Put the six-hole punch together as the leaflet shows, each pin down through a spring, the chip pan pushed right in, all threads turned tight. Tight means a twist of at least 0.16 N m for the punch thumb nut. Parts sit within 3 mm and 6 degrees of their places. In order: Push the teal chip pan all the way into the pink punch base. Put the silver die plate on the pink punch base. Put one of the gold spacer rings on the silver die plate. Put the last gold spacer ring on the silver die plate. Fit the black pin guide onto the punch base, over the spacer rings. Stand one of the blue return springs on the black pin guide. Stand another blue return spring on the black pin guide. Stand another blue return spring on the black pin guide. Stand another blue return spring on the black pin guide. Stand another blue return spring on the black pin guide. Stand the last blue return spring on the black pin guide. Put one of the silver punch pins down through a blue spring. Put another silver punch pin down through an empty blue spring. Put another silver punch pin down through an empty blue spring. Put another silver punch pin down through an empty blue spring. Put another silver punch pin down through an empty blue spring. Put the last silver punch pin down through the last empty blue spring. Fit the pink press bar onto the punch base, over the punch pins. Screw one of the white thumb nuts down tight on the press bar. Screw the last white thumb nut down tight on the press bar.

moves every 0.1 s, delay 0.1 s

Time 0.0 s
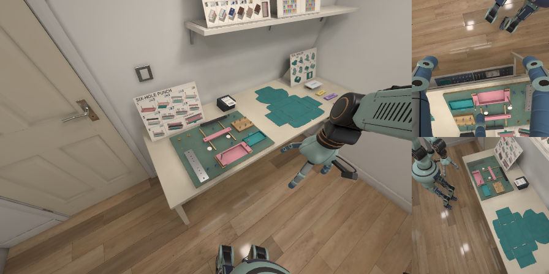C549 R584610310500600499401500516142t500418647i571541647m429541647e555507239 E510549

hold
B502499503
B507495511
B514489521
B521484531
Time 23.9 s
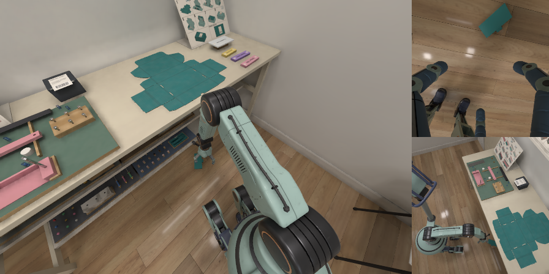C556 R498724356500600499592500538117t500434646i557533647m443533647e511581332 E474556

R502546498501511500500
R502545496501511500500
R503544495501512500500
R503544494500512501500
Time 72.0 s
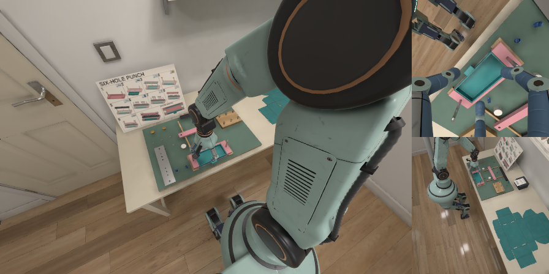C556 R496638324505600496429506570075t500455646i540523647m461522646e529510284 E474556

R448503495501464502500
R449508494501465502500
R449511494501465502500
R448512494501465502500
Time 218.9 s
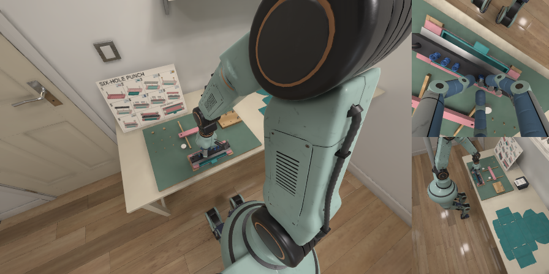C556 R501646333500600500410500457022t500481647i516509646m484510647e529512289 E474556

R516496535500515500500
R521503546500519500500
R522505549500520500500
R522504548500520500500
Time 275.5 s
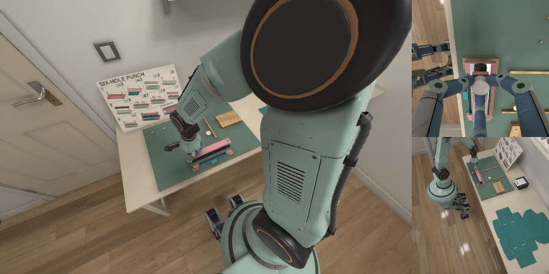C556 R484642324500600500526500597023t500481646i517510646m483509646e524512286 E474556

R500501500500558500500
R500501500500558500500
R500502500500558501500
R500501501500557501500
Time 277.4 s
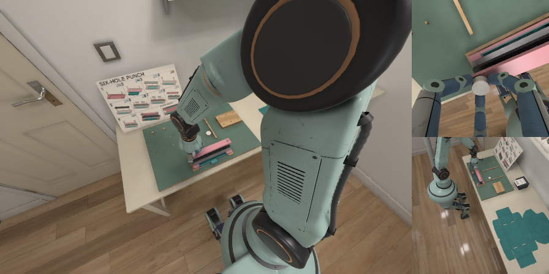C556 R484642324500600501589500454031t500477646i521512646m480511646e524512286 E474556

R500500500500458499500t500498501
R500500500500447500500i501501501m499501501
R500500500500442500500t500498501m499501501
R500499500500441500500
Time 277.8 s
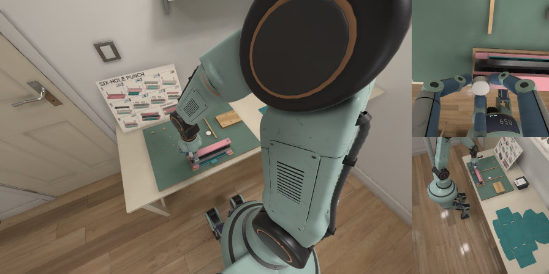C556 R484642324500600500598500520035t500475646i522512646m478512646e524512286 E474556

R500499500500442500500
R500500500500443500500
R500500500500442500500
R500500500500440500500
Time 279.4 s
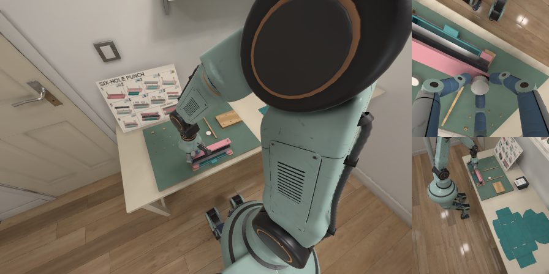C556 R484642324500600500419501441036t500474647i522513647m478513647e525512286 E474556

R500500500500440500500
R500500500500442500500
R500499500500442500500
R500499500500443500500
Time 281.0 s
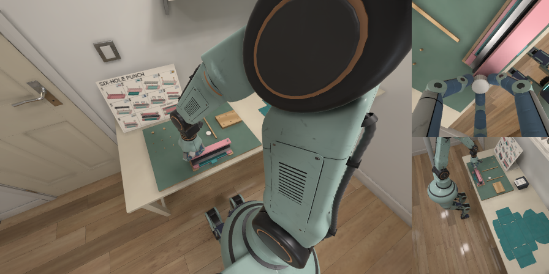C556 R484641324500600500557500418027t500478647i519511648m483510648e525512286 E474556

R500500500500503500500t500512495i484491492m514492492
R500500500500515500500
R500499500500528500500
R500499500500542500500
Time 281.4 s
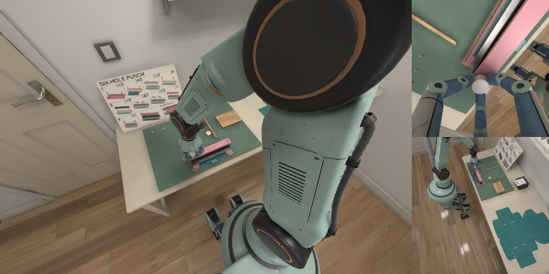C556 R484641324500600500537500407024t500480647i518510647m484510646e525512286 E474556

R500499500500553500500
R500499500500558500500t500512495m514492493
R500499500500558500500t500513494i483490491m515490491
R501499500500559501500t500515493i481489490m517489490
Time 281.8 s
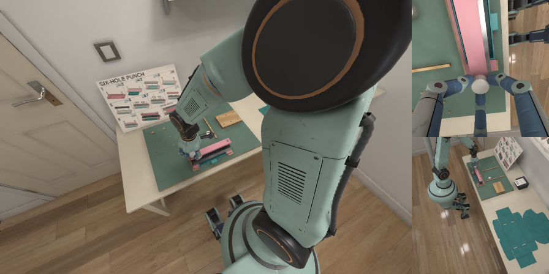C556 R484642324501600500455501411024t500480647i518510647m484510646e525512286 E474556

R501499500500558501500i480489489m518489490
R500499500500559500500i481489489m518489489
R500499500500559500500
R501499500500558501500
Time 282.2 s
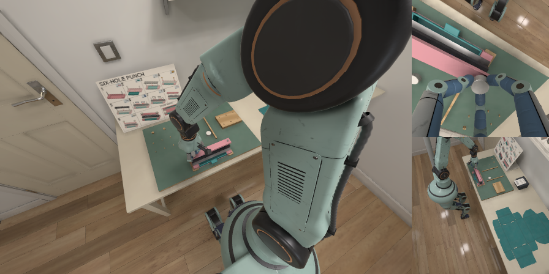C556 R484642324501600500402501478024t500480646i517510646m484509646e525512286 E474556

R501499500500559501500
R500499499500559500500
R500499499500559500500
R500499499500558500500
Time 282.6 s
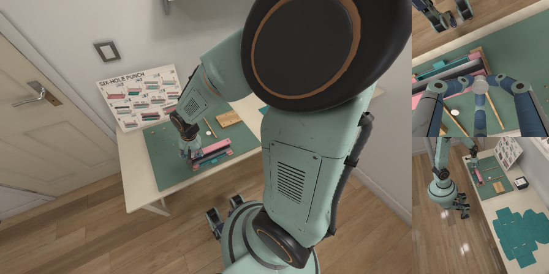C556 R484642324500600500422500563023t500480646i517510646m483509646e525512286 E474556

R500499499500558501500
R500499499500559501500
R500499499500559500500
R500499499500558500500
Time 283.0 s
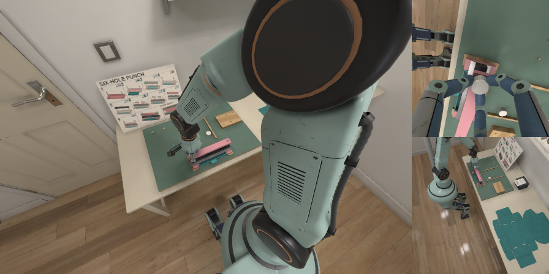C556 R484642324500600500499500600023t500480646i517510646m484509646e525512286 E474556

R500499499500559500500
R500499499500559501500
R500499499500560501500
R499499500499558500500
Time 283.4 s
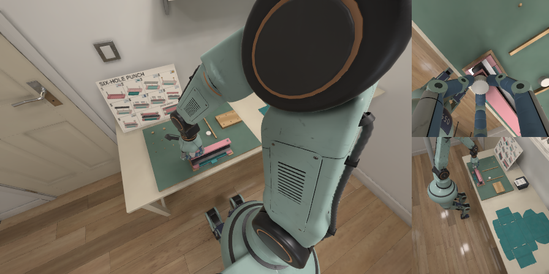C556 R484642324500600500578500563023t500480646i517510646m484510646e525512286 E474556

R499499500499559500500
R499499500500559500500
R499499500500556500500
R500499500500547500500
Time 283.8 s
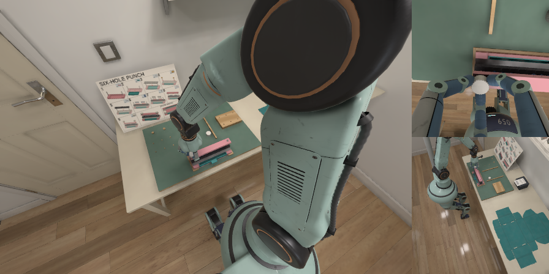C556 R484642324500600500598500480023t500480646i517510646m484510646e524512286 E474556

R500499500500536500500
R499499500500520500500
Rt500513494i485489492m515490492
Rt500510495i487491493m512491493
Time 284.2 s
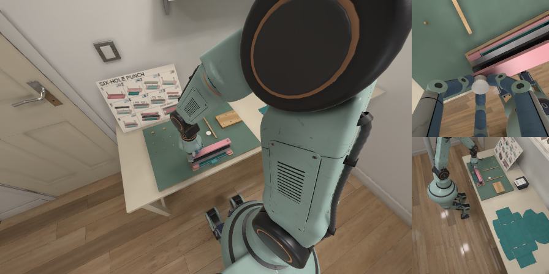C556 R484642324500600500586500449023t500480646i517510646m484510646e524512286 E474556

hold
R500499500t500508496i490493495m509493495
Rt500503499i496498499m503498499
Rt500499500i501501500m499501500
Rt500497500i502502500m498502500
R500500500500499500500t500496500i504502500m496502500
hold
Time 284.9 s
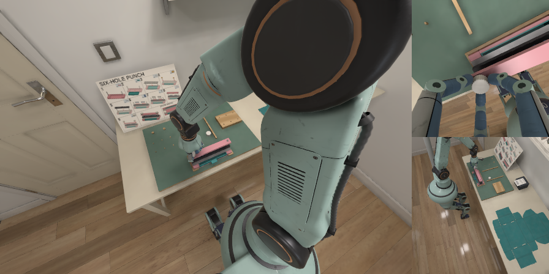C556 R484642324500600500586500449031t500476646i520512647m481512647e525512286 E474556

R500500500500497500500i502501500m497501500
R500500500500486500500t500499500
R500500500500472500500
R500500500500458500500
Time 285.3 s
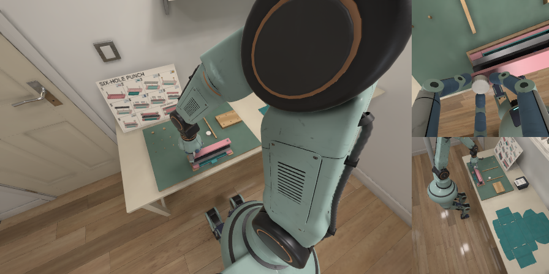C556 R484642324500600500595500470035t500474647i522513647m478513647e525512286 E474556

R500500500500446500500
R500500500500443500500
R500500500500441500500
R500500500500442500500
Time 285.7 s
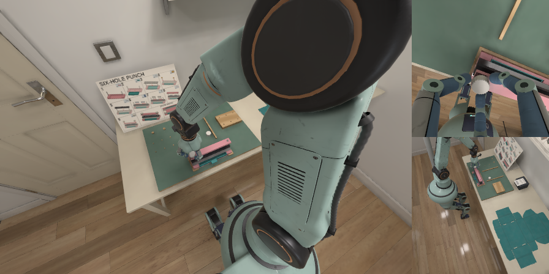C556 R484642324500600500585500552035t500474647i522513647m478513647e525512286 E474556

R500500500500442500500
R500500500500441500500
R500500500500441500500
R500500500500441500500
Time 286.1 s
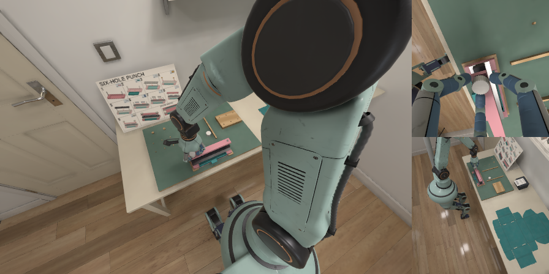C556 R484642324500600500514500599035t500474647i522513647m478513647e525512286 E474556

R500500500500440500500
R500500500500441500500
R500500500500441499500
R500500500500442499500
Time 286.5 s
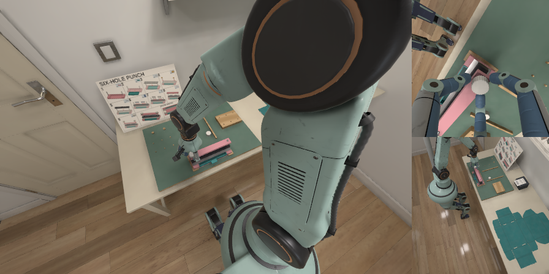C556 R484642324500600500430500572035t500474647i522513647m478513647e525512286 E474556

R500500500500442500500
R500500500500442500500
R500500500500442500500
R500500500500441500500
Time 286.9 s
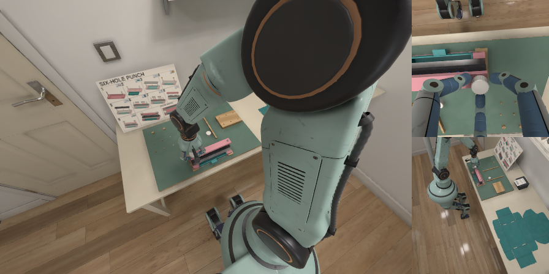C556 R484642324500600500400500491035t500474647i522513647m478513647e525512286 E474556

R500500500500442500500
R500500500501441500500
R500500500501441500500
R500500500500442500500
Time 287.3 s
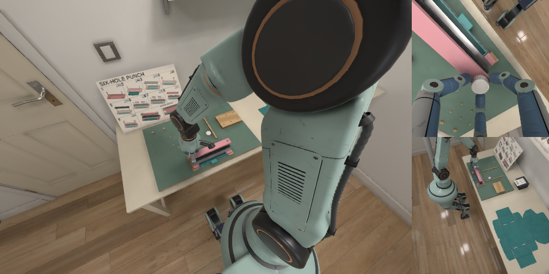C556 R484642324500600500445500417035t500474647i522513647m478513647e525512286 E474556

R500500500500441499500
R500500500500441500500
R500500500500443500500
R500500500501452500500
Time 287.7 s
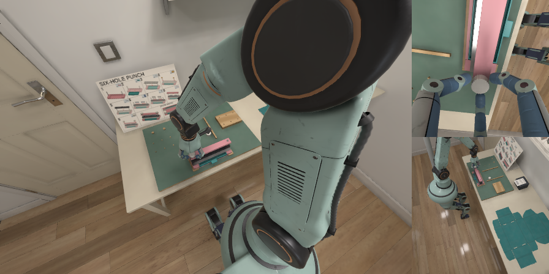C556 R484642324500600500529500404035t500474647i522513647m478513647e525512286 E474556

R500500500501465500500
R500500500500481500500
hold
hold
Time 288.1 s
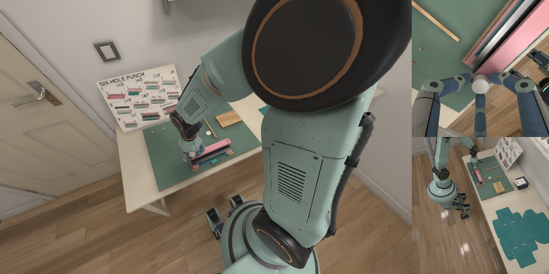C556 R484642324500600500559500420035t500474647i522513647m478513647e525512286 E474556

hold
Rt500505500i495497500m504497500
hold
R500500500500501500500t500505500i495497500m505498500
Rt500501500m505498500
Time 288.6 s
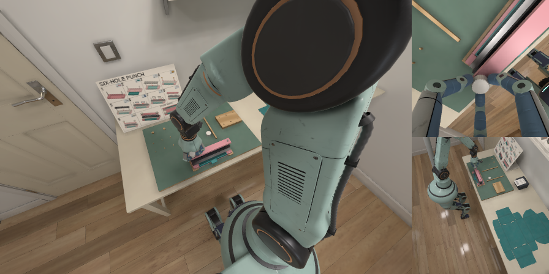C556 R484642324500600500559500419027t500478647i519511647m482510647e525512286 E474556

R500500500500501500500t500501500i497499499m501499500
R500500500500503500500t500507497i490495495m508495496
R500500500500514500500t500513494i484491491m514492492
R500500500500528500500t500514494i482490490m516490491
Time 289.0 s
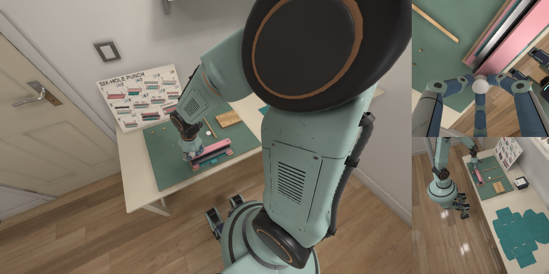C556 R484642324500600500550500414024t500480646i518510647m483510647e525512286 E474556

R500499500500543500500i482490490m516491491
R501499500500554500500
R501499500500558500500t500514493i481488489m517490490
R500499500500559500500m518490489
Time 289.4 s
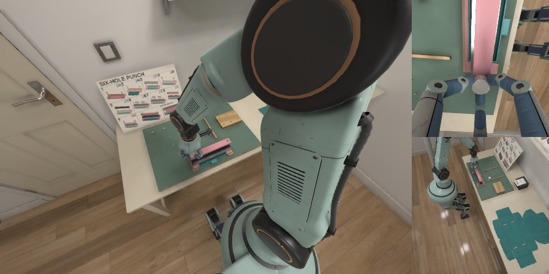C556 R484642324500600501478501402023t500480646i517510647m483509646e525512286 E474556

R500499499499559500500
R501499499499559501500m518490490
R501499499500559500500
R500499499500558500500
